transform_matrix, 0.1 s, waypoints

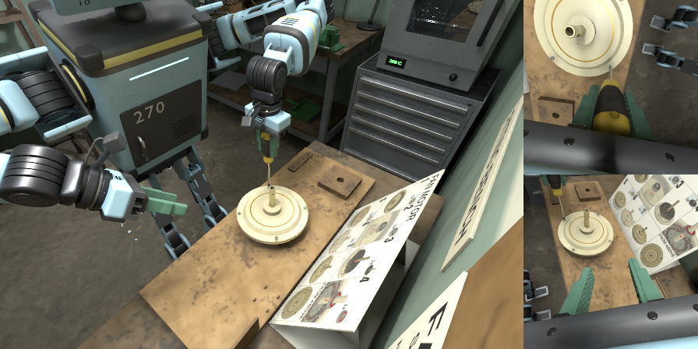R 447 -202 289, 34 70 -63, 93 -15 34, 46. L 403 103 212, 0 1 -100, -100 1 0, 31. Base. Camera 807 -335 694, -50 51 -69, 73 69 -2
right matrix: -0.144 0.929 0.342 0.447 0.698 -0.149 0.700 -0.202 0.702 0.339 -0.627 0.289; gripper: 0.046
left matrix: -0.014 -1.000 0.005 0.403 -1.000 0.014 0.007 0.103 -0.007 -0.005 -1.000 0.212; gripper: 0.031
base: 0.000 0.000 0.000

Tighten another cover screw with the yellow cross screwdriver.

right matrix: -0.143 0.927 0.347 0.447 0.698 -0.153 0.699 -0.203 0.701 0.342 -0.625 0.289
left matrix: -0.814 -0.581 -0.001 0.403 -0.581 0.814 -0.005 0.103 0.004 -0.003 -1.000 0.210; gripper: 0.000
base: 0.000 0.000 0.001
